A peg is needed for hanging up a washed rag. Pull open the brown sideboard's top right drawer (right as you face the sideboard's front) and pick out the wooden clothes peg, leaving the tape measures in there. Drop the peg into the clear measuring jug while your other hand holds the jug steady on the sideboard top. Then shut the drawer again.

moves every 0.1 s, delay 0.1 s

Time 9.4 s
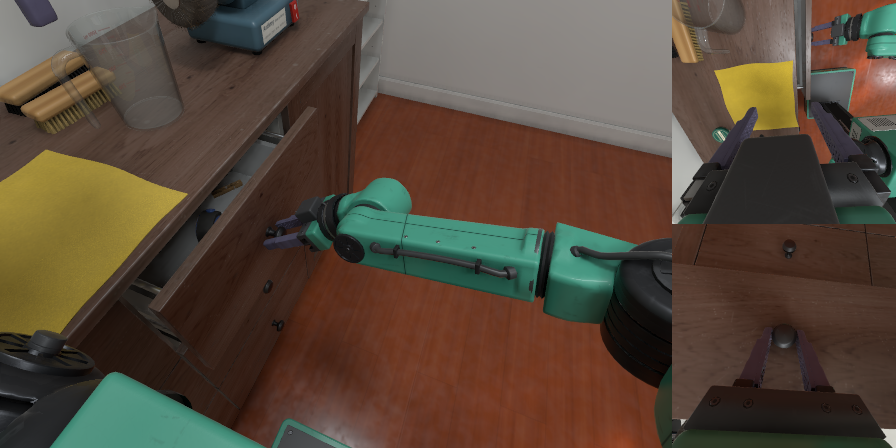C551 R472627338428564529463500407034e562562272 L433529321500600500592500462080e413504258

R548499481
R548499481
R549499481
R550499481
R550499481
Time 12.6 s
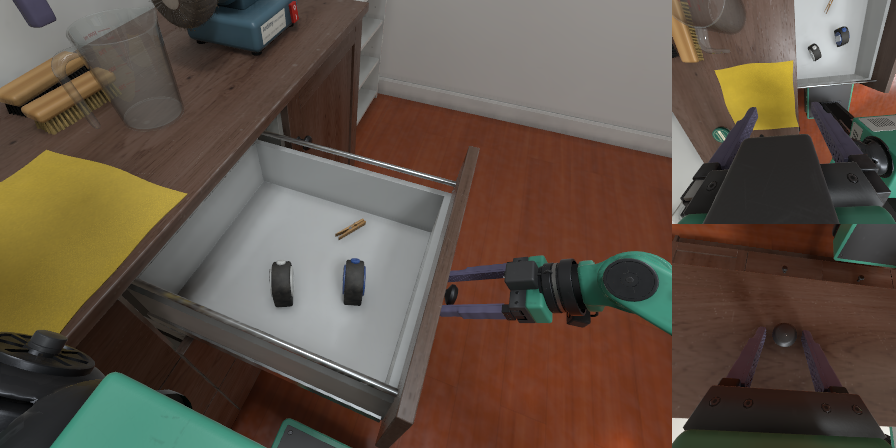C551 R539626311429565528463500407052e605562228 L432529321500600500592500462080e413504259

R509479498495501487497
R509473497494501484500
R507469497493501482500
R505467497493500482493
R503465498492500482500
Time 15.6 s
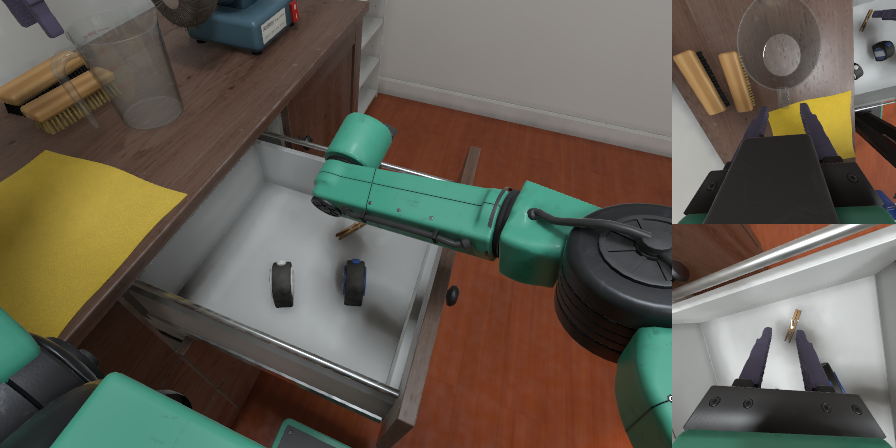C551 R504628356499592538574526438035e550555275 L408548360504600507585500448046e419514287

hold
hold
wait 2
L501498497
hold
L501498497
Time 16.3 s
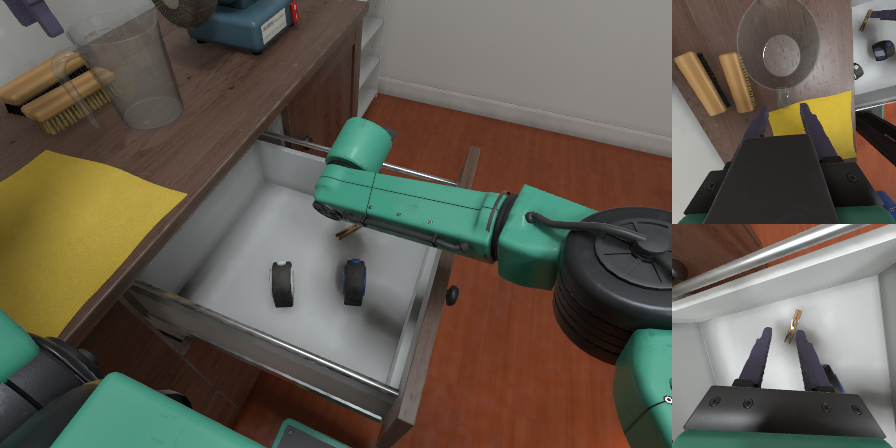C551 R504629356499592539574527439035e550556275 L408548360505600507585500447046e418514286

hold
hold
hold
R502508499 L501508499
R503517500 L501517499
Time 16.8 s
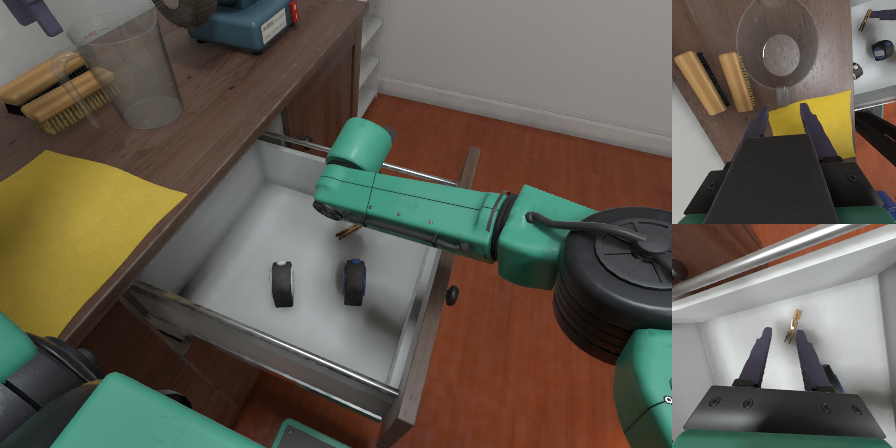C551 R504629356498592539574527439035e550556275 L408548360504600508585500447046e418514286

R503523501 L500522499500499500500
R503525501500500500500 L500522499e491506496
R503524501 L500521499e493505497
R502519500 L501518499
R502510499 L501510499
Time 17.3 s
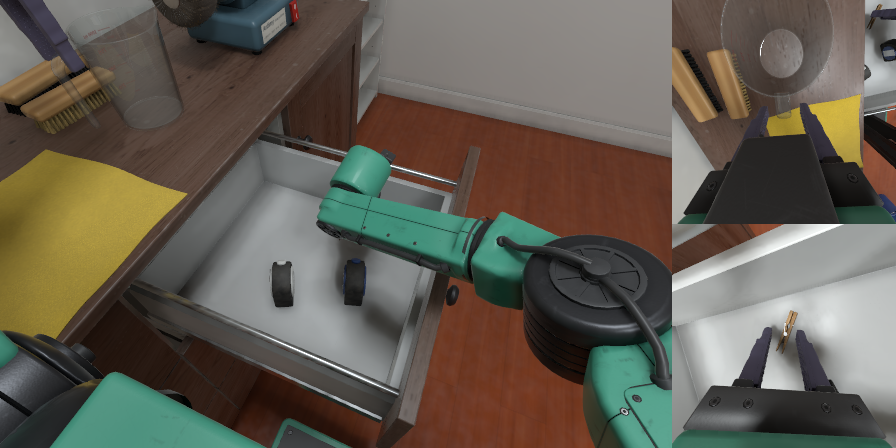C551 R505642357499593538574526438035e546564274 L408560360504600507585500448046e413517283

hold
L501499498
R501499499500500500465 L501499498500500500460
L500499498500500500460
L500499498500500500460
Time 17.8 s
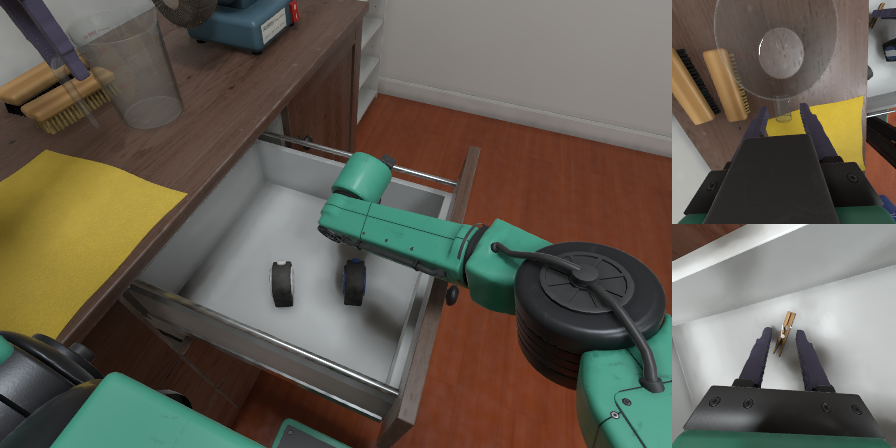C551 R506644357499592538574526438035e545565274 L408562360504600507585500448038e411518283

L500499498500500500478
hold
hold
L501499500
hold
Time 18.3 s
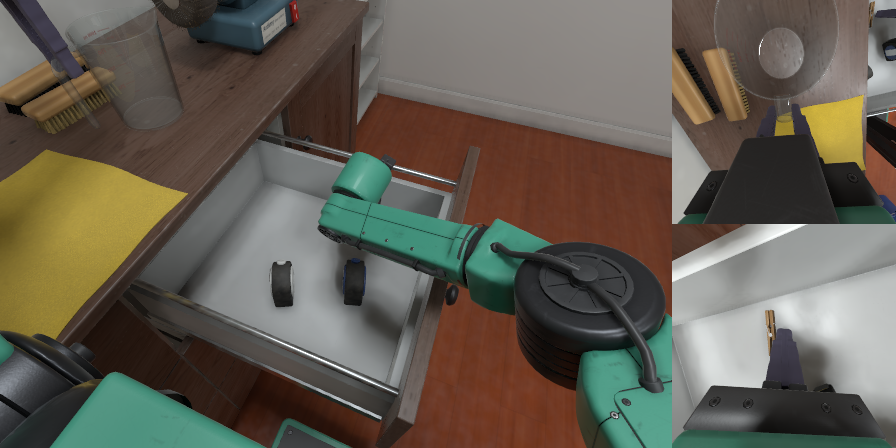C551 R506644357499592538574527438000e545565274 L408562360504600507585500448022e411518283

hold
hold
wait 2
R500491499501497498500e500492501
R500485500502493496515
R499486501504489494500
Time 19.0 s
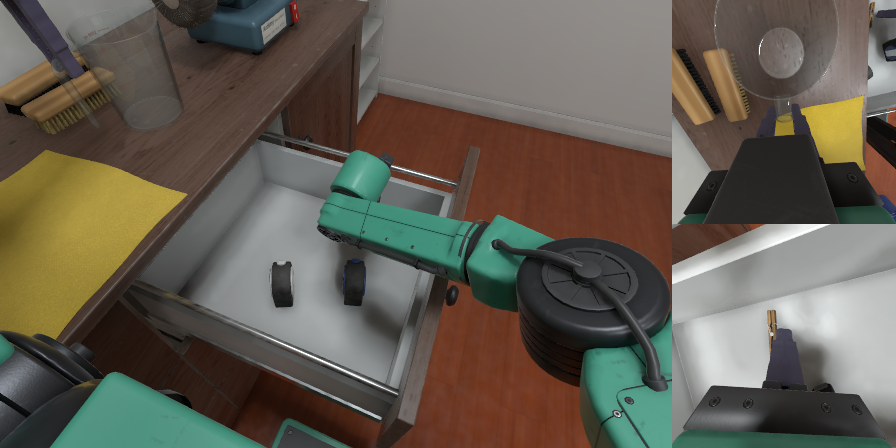C551 R505642357499592539577525441000e545564274 L408562360504600507585500448022e412518283

R498492502505486492532
R497495503505485491500
R495497503505484491500e498505499
R495498503505484491500e498507499
R495501504505484491500
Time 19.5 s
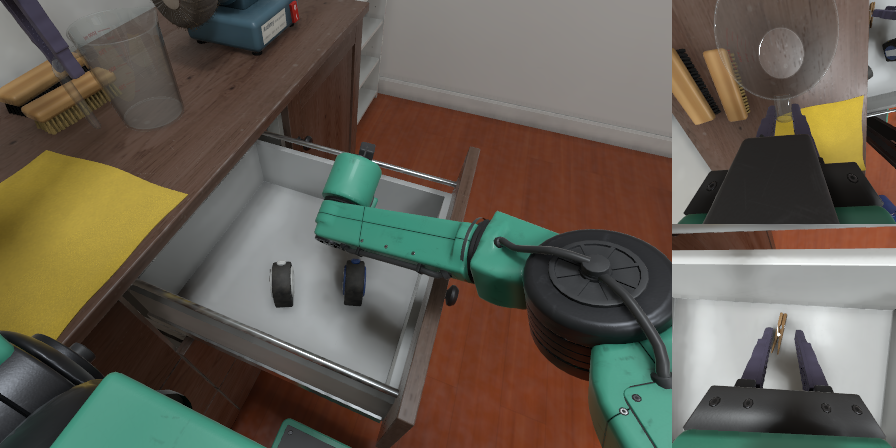C551 R504639359502588547593516466032e546562275 L408562360504600507585500448022e412518283

R495504504505485492500
R496508502505487493503e496512499
R498512501503493496500e495516496
R500515500501498499500e493517495
R500510499
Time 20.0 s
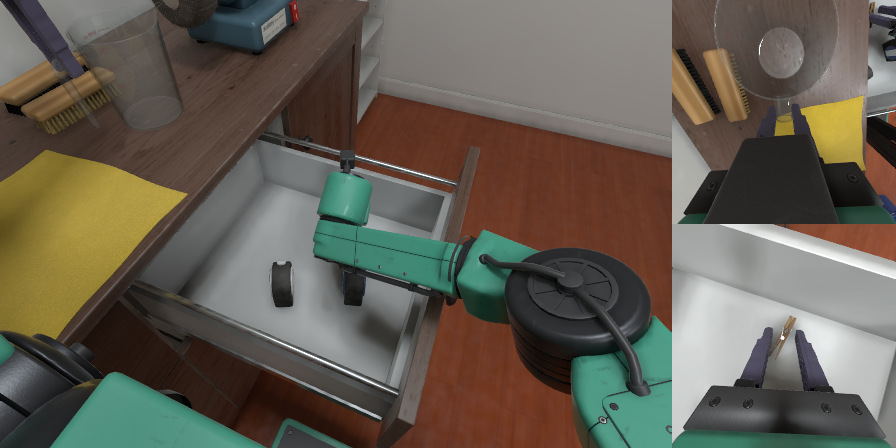C551 R501644361502585553599506487035e544567274 L408562360504600507585500448022e412518283

hold
hold
R500501499500500500465
hold
hold
hold
